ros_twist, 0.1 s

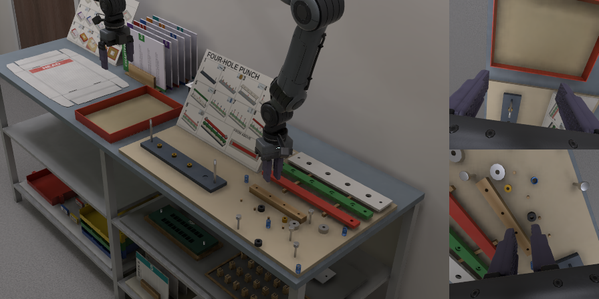R 67 -445 155, 0 1 -100, -95 32 0, 22. L 40 291 266, 0 0 -100, 100 0 0, 94. Base. Camera -1023 -1422 1145, 58 62 -53, 74 -67 2

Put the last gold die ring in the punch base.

right_twist: {linear: {x: 0.013, y: -0.129, z: -0.087}, angular: {x: -0.03, y: -0.02, z: 0.71}}
right_gripper: {position: 0.022}
left_twist: {linear: {x: 0.000, y: 0.000, z: 0.000}, angular: {x: 0.00, y: 0.00, z: 0.00}}
left_gripper: {position: 0.094}
cmd_vel: {linear: {x: 0.000, y: 0.000}, angular: {z: 0.00}}
